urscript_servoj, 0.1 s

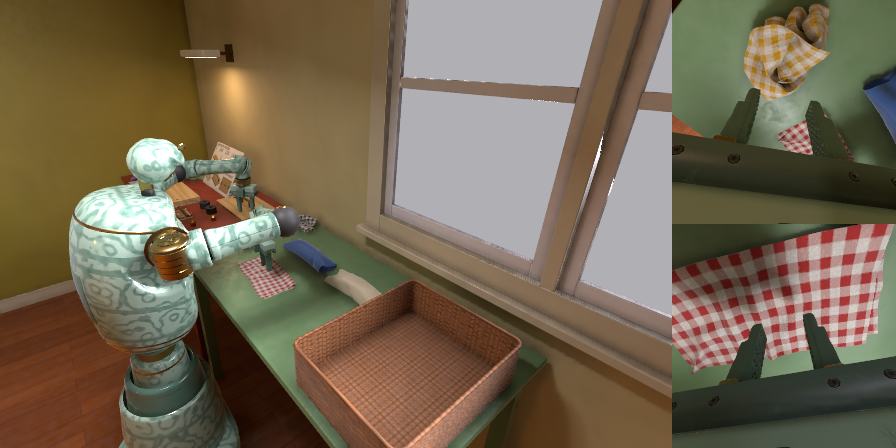R joints 106 11 -110 99 -111 84 65, 442 -9 61, 0 -1 -100, -6 -100 1, 40. L joints 104 54 -88 98 132 -117 -57, 513 302 176, 0 0 -100, 64 -77 0, 49. Torso joints 281. Base. Camera -78 -1149 819, 55 72 -43, 80 -61 0
servoj([1.8561, 0.1975, -1.9244, 1.7259, -1.9358, 1.4653, 1.1353]) # right
rq_move(162) # right
servoj([1.8207, 0.9510, -1.5371, 1.7121, 2.3104, -2.0432, -0.9928]) # left
rq_move(141) # left
set_torso([0.281])
set_base([0.000, 0.000, 0.0000])

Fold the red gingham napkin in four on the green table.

servoj([1.8843, 0.2900, -1.9346, 1.8068, -1.9358, 1.4677, 1.1168]) # right
set_base([0.000, 0.000, 0.0001])
